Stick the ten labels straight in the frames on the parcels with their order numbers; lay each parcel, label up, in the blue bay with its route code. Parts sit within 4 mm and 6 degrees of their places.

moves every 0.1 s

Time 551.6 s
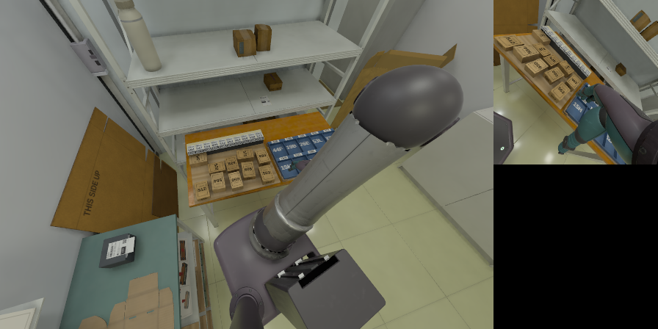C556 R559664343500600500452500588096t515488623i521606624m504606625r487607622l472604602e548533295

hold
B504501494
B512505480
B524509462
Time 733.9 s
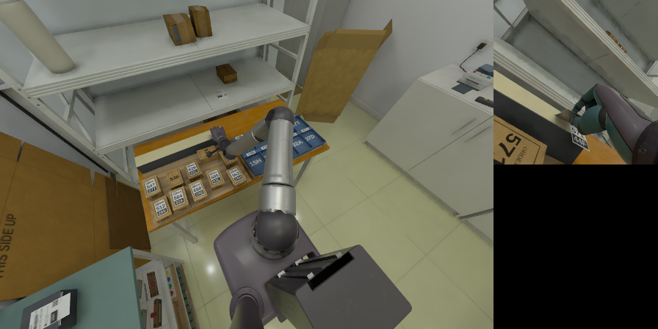C556 R448682430466571562466429562000t516541623i517554624m507545563r490543556l478542551e529598363

R486467484498501500500r500500501l501500501
R476477470497501500500t500501500m500499501e487479496
R467488458497501500500e479487498
R461496451496502499500m500500502l500499501e472495500
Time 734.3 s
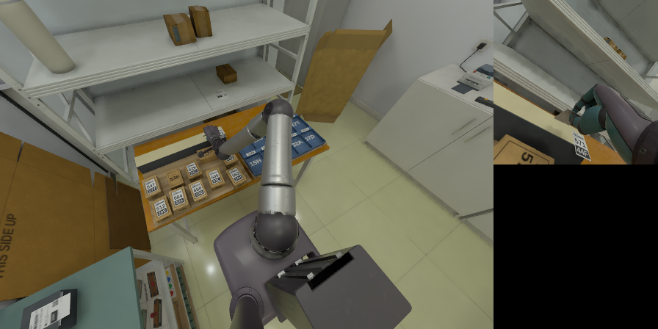C556 R440675420467573560467431564000t515541623i517554624m507544564r490543557l478542552e526590361

R458500448496502499500i500499500r500499501
R458501446496502499500
R458502446496502499500
R458502445496502499500e460507499
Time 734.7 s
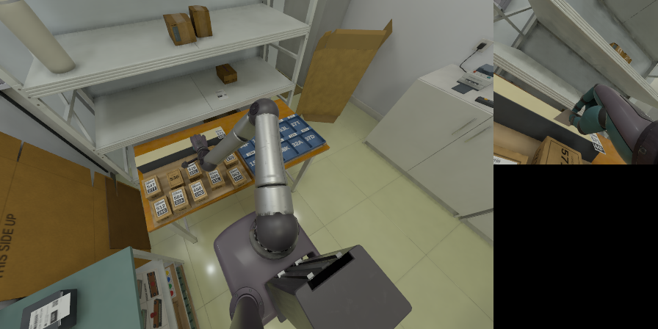C556 R426675402469576557468435568000t515541623i516554624m507545566r490542558l478541553e514589361

R458502446495502499500e460510498
R458501446495502500500
R459501446495502500500
R458502446496502499500
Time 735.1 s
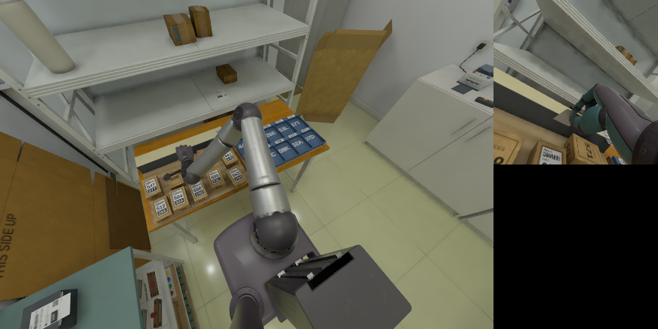C556 R412677384470579554469439573000t515541623i516554624m507545566r490542558l478541553e501592360

R458501446496502499500e453516489
R462508451496502499500
R469519459497502500500
R480523472498501500500
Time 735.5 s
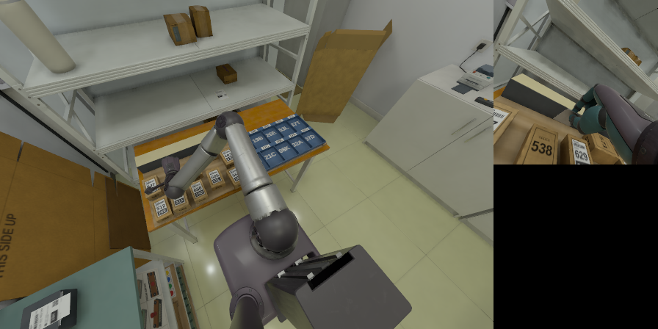C556 R399680368472581551470442576000t515541623i516554624m507545566r490542558l478541553e486598356

R490517484i500498500
Rm500499501
hold
Rt500502500i500498499
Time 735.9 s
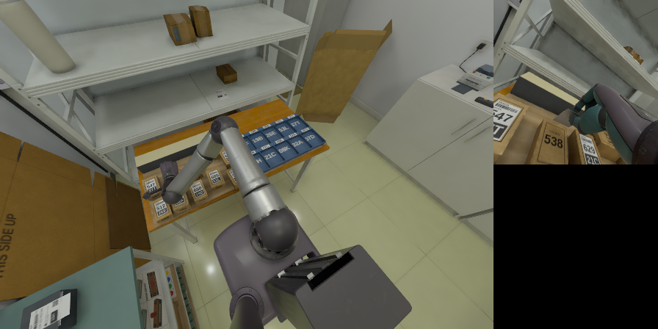C556 R398684366473582551470443576000t515540623i516553624m507544566r490542558l478541553e481602355

hold
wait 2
R502498500
R502498501i500497499
hold
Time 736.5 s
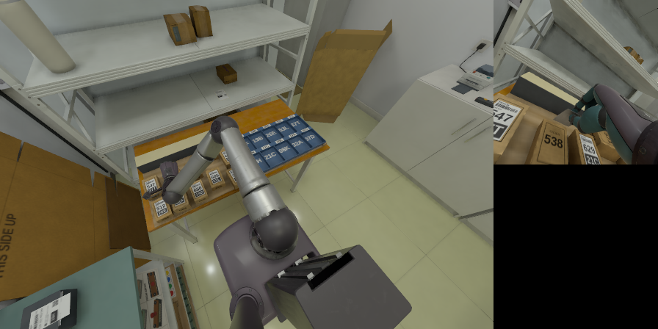C556 R398683366472582551470443576000t515541624i517554624m507544567r490542558l478541553e482602355

hold
hold
R501509500500498501500t501503499
R501518499500496502500
R504524494500495502500
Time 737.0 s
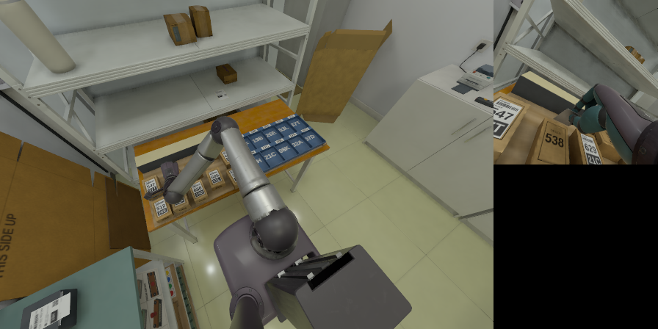C556 R398686366471582550469442576000t516541623i517553624m507544567r490542558l478541553e481603355

R507524489e498519501
R509523486t500502499e495520499
R508522487499500500500e495518499
R506519491497500498500e498512500
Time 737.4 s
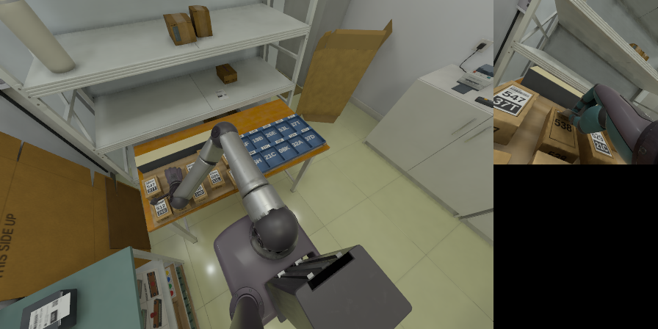C556 R400694362469581549467442575000t516541623i517553624m507544567r490542558l478541553e480609355

R504515495493500496500e503505502
R502511500487500493500e509498504
R500506503483500491500
R499503504480500489500
